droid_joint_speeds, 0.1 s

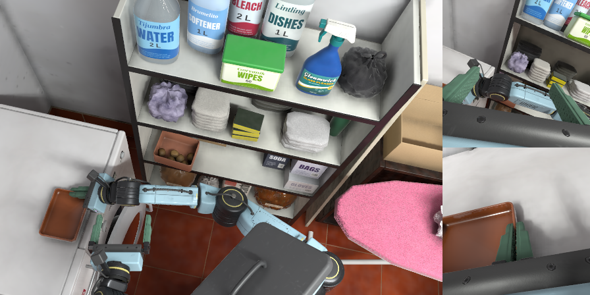R joints 83 -15 -74 45 56 -39 -161, 634 233 411, 61 62 -49, 72 -70 0, 4. L joints 78 55 -27 136 72 -73 -132, 400 161 655, 80 -57 -21, -56 -82 10, 110. Torso joints 67. Camera 81 207 1694, 31 -32 -90, -56 -83 10

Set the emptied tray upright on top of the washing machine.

[-0.02, -0.02, -0.01, -0.04, 0.00, 0.03, -0.02, 1.00, -0.01, 0.00, 0.00, -0.01, 0.00, 0.01, -0.01, 0.00, 0.000]
